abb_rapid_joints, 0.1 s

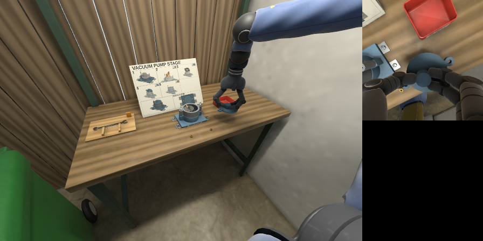R joints 143 51 -137 118 -75 24 -102, 652 -399 91, 2 -4 -100, -37 -93 3, 21, tips 0 -23 158, 15 21 161, -15 21 160. Torso joints 496. Base. Head -13 39. Camera 138 -26 473, 76 -17 -63, -22 -98 0
MoveAbsJ [143.3,50.8,-137.5,117.6,-75.1,23.6,-101.6], vmax, fine, tool0;
g_MoveTo 21.1;
Set_thumb [0.0,-23.0,157.8];
Set_index [15.2,20.7,161.1];
Set_middle [-15.2,20.5,160.4];
Set_torso [496.0];
Set_base [0.0,0.0,0.0];
Set_head [-12.8,39.0];

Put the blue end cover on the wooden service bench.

MoveAbsJ [140.2,51.4,-138.1,118.9,-73.1,19.9,-100.2], vmax, fine, tool0;
g_MoveTo 6.3;
Set_thumb [0.0,-12.3,152.1];
Set_index [15.2,8.8,154.2];
Set_middle [-15.2,8.7,153.6];
